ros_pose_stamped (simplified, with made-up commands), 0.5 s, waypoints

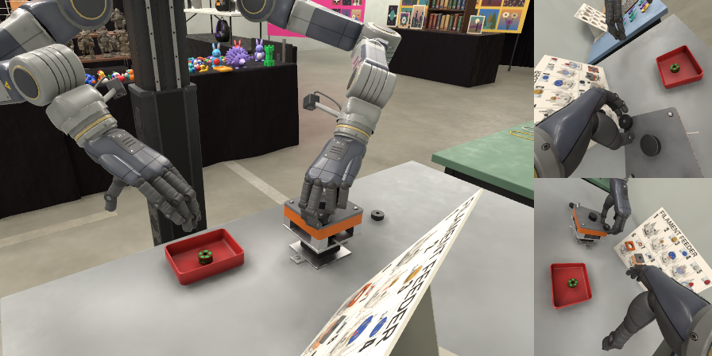R 439 -219 168, 0 0 -100, 73 68 0, 96, tips 16 -24 117, 21 117 118, 4 118 119, -12 118 115, -28 115 95. L 525 49 122, 0 0 -100, -32 95 0, 37, tips 15 -20 125, 23 -72 125, 6 -73 126, -10 -40 66, -22 -40 59. Base. Camera 955 -347 472, -75 49 -44, 55 84 0
right_pose: {position: {x: 0.4390, y: -0.2194, z: 0.1685}, orientation: {x: -0.398, y: -0.917, z: 0.002, w: 0.000}}
right_gripper: {position: 0.0960}
right_thumb: {thumb_x: 0.0155, thumb_y: -0.0238, thumb_z: 0.1170}
right_index: {index_x: 0.0209, index_y: 0.1166, index_z: 0.1177}
right_middle: {middle_x: 0.0042, middle_y: 0.1175, middle_z: 0.1190}
right_ring: {ring_x: -0.0122, ring_y: 0.1177, ring_z: 0.1149}
right_little: {little_x: -0.0282, little_y: 0.1146, little_z: 0.0947}
left_pose: {position: {x: 0.5249, y: 0.0489, z: 0.1224}, orientation: {x: 0.162, y: -0.987, z: 0.000, w: 0.000}}
left_gripper: {position: 0.0374}
left_thumb: {thumb_x: 0.0149, thumb_y: -0.0202, thumb_z: 0.1247}
left_index: {index_x: 0.0233, index_y: -0.0722, index_z: 0.1252}
left_middle: {middle_x: 0.0058, middle_y: -0.0730, middle_z: 0.1255}
left_ring: {ring_x: -0.0098, ring_y: -0.0404, ring_z: 0.0660}
left_little: {little_x: -0.0215, little_y: -0.0396, little_z: 0.0592}
base: {forward: 0.0000, left: 0.0000, turn_left: 0.000}

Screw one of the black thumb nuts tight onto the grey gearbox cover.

right_pose: {position: {x: 0.4393, y: -0.2195, z: 0.1682}, orientation: {x: -0.398, y: -0.917, z: 0.002, w: 0.000}}
right_thumb: {thumb_x: 0.0155, thumb_y: -0.0245, thumb_z: 0.1165}
right_index: {index_x: 0.0208, index_y: 0.1174, index_z: 0.1168}
right_middle: {middle_x: 0.0043, middle_y: 0.1174, middle_z: 0.1192}
right_ring: {ring_x: -0.0121, ring_y: 0.1175, ring_z: 0.1152}
right_little: {little_x: -0.0281, little_y: 0.1148, little_z: 0.0947}
left_pose: {position: {x: 0.5248, y: 0.0481, z: 0.1224}, orientation: {x: 0.405, y: -0.914, z: -0.002, w: 0.002}}
left_gripper: {position: 0.0370}
left_thumb: {thumb_x: 0.0147, thumb_y: -0.0207, thumb_z: 0.1247}
left_middle: {middle_x: 0.0057, middle_y: -0.0731, middle_z: 0.1255}
left_ring: {ring_x: -0.0099, ring_y: -0.0402, ring_z: 0.0656}
left_little: {little_x: -0.0213, little_y: -0.0395, little_z: 0.0586}
base: {forward: -0.0003, left: -0.0002, turn_left: 0.000}
